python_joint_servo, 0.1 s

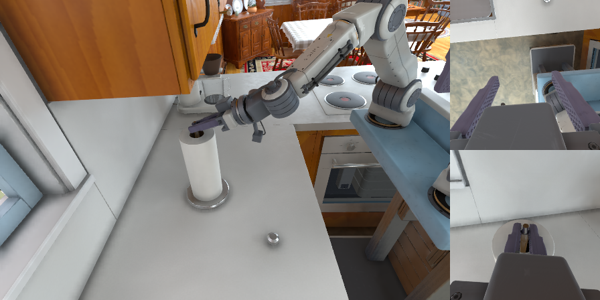R joints -34 35 85 -84 45 109, 898 20 261, 87 -27 -42, -29 -96 0, 11. L joints 29 -2 68 0 114 -29, 521 317 467, 0 0 -100, 0 -100 0, 80. Torso joints 780. Camera 760 557 599, 9 -78 -61, -99 -5 -8
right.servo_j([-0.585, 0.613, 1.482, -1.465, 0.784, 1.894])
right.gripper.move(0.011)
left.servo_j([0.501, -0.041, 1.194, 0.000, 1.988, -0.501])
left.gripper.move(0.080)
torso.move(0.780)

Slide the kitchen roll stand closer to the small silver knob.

right.servo_j([-0.607, 0.561, 1.547, -1.483, 0.804, 1.928])
right.gripper.move(0.000)
left.servo_j([0.502, -0.043, 1.198, 0.000, 1.986, -0.502])
